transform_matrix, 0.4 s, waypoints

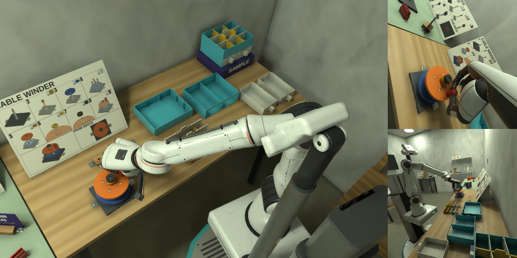R 399 428 870, 27 -17 -95, 69 72 7, 4, tips 20 48 154, 28 82 157, 9 64 89, -14 61 79, -31 60 72. Base. Camera -264 582 1913, 54 -35 -77, -47 -88 7
matrix: -0.669 0.692 0.271 0.399 0.675 0.719 -0.165 0.428 -0.309 0.072 -0.948 0.870; gripper: 0.004; thumb: 0.020 0.048 0.154; index: 0.028 0.082 0.157; middle: 0.009 0.064 0.089; ring: -0.014 0.061 0.079; little: -0.031 0.060 0.072
base: 0.000 0.000 0.000

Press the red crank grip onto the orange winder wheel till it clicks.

matrix: -0.667 0.693 0.273 0.401 0.680 0.716 -0.159 0.427 -0.306 0.079 -0.949 0.870; gripper: 0.000; thumb: 0.027 0.066 0.146; index: 0.029 0.064 0.146; middle: 0.009 0.064 0.088
